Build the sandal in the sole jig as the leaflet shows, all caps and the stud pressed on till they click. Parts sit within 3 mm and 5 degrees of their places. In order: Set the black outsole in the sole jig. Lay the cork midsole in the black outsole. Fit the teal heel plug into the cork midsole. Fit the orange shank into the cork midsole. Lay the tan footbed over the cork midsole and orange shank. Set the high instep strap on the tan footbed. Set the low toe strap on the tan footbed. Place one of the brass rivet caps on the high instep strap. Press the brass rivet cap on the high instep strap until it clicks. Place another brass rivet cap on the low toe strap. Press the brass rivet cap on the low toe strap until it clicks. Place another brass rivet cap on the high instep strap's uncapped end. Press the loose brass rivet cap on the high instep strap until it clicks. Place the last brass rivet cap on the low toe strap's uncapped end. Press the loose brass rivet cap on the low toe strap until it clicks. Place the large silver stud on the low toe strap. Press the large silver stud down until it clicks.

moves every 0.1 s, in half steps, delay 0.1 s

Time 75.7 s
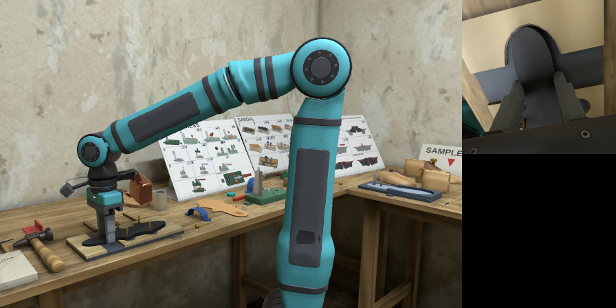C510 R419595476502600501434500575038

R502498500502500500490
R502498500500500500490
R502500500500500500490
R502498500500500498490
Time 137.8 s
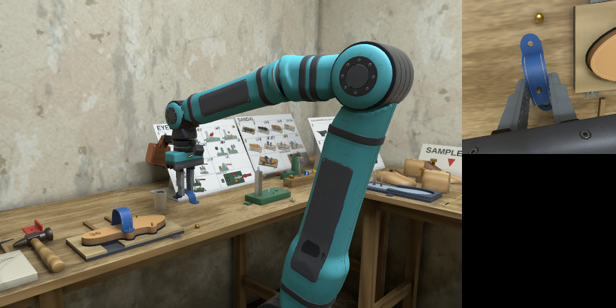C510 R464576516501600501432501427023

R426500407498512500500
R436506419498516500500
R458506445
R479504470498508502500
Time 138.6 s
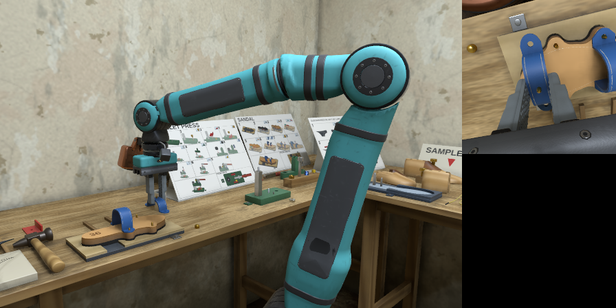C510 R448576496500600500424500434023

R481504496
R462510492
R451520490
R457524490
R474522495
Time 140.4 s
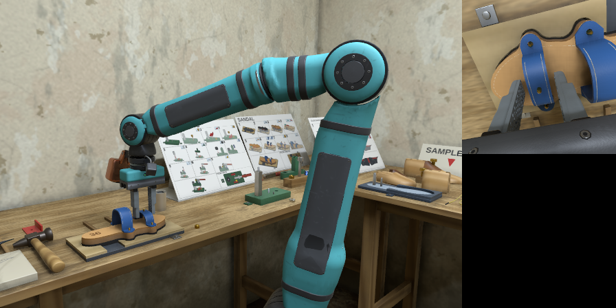C510 R439585494500600500424500434036

R506480499
R515452501
R538428506500500500496
R570422514
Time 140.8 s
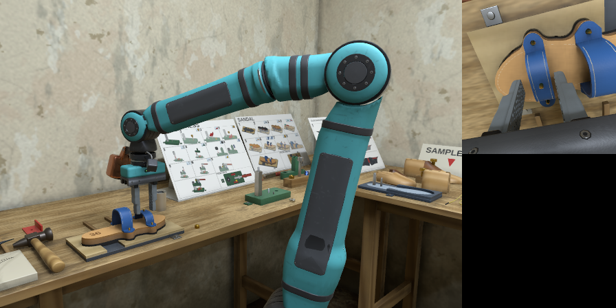C510 R441581494500600500424500434036

R600438520
R621466524
R628504525
R623540524
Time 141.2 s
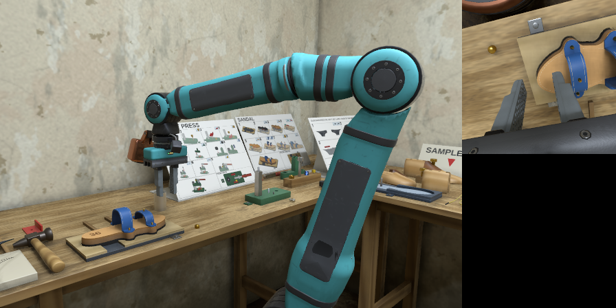C510 R457571498500600500424499434032

R606560519
R581562516502498500500
R553546510
R530528506
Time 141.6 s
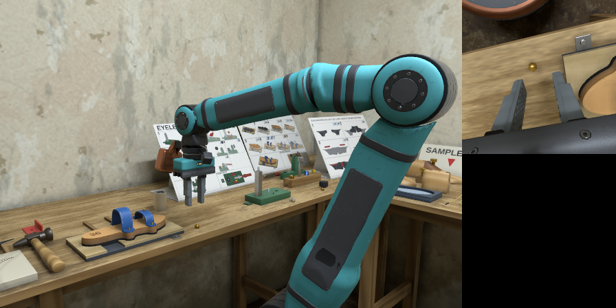C510 R475580502499600500425499434032

hold
hold
hold
R493524507
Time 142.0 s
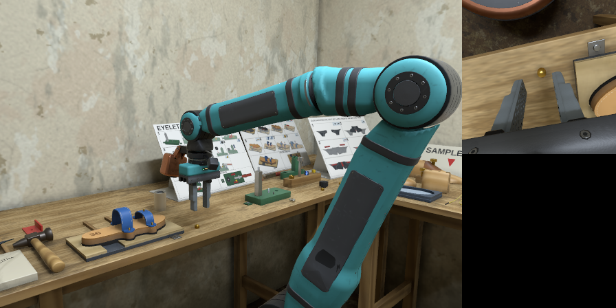C510 R477583502500600500425500434032

R488548513
R488568513
R493564506
R498550500
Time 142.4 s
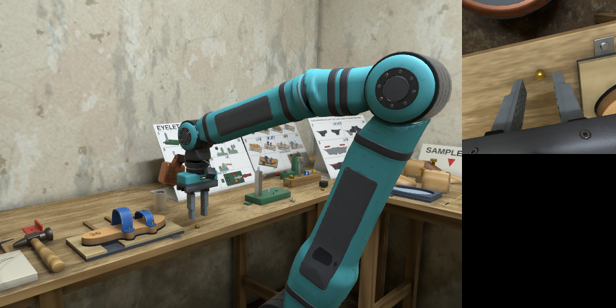C510 R475591504500600500425500434032

R500536500
R502520500
hold
hold
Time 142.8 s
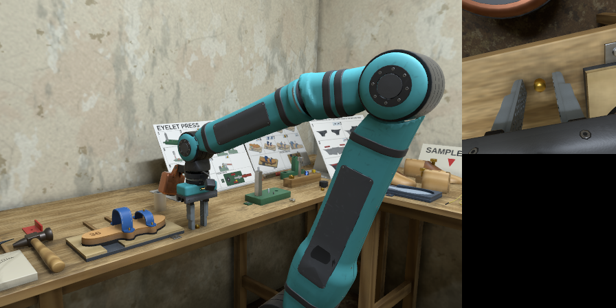C510 R475598504500600500425500434032

R502498498500500500468
hold
hold
hold
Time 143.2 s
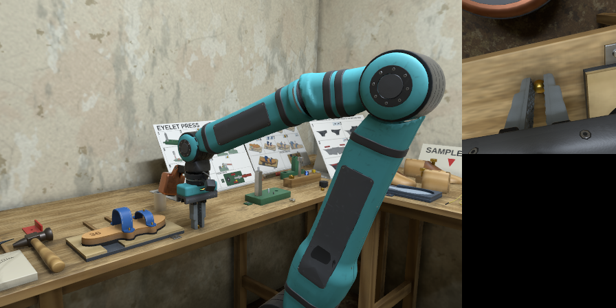C510 R475598504500600500425500434013

R500496500
R500486500
R502472500
R502452500
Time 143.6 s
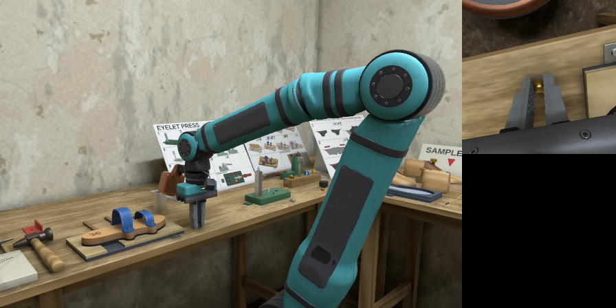C510 R475597504500600500425500434012

R502438500
R500448500
hold
hold
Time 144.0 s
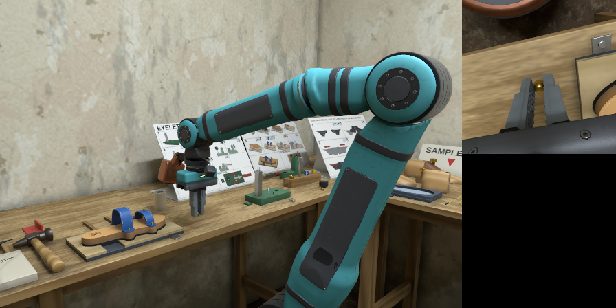C510 R475588504500600500425500434012

hold
R471474479
R440452457
R409442437
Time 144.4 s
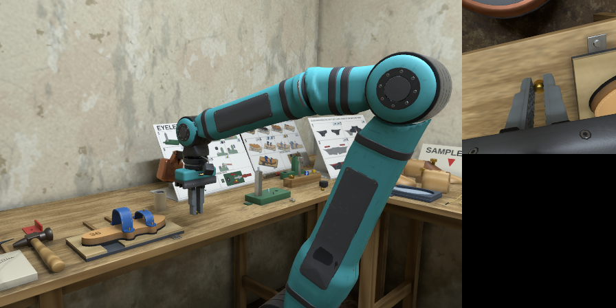C510 R473586502500600500425500434012

R400456429
R395472426
R392484424
R392490424
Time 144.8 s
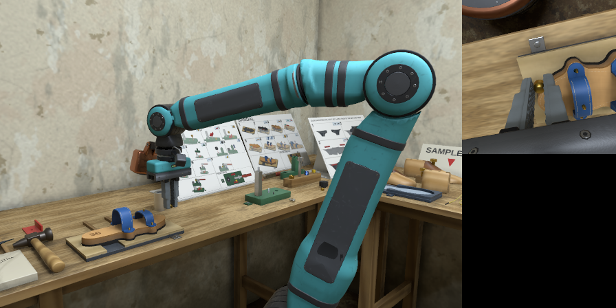C510 R456578490500600501425501434012

R395494426
R411494435
R430496449498502500500
R459496470
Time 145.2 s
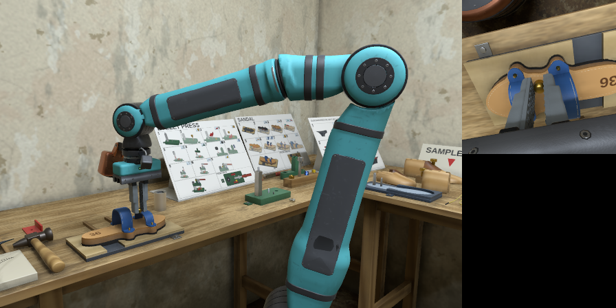C510 R438577478500600501425501434012

R481498486
hold
hold
hold
R502516500
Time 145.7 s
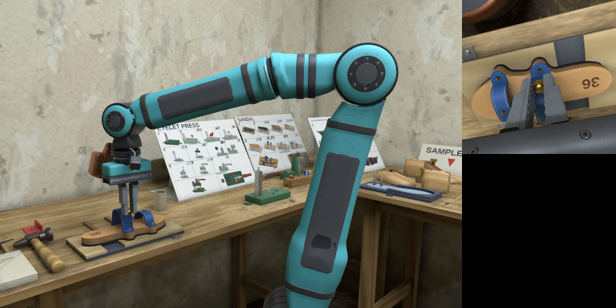C510 R434577475500600500425500434012

R502532498
R502542498
R502536498
R502528500
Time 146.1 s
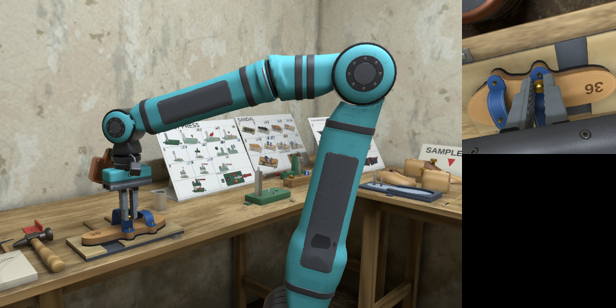C510 R434582475500600500425500434012

R502520500
R500516500
R500512500
R502510500
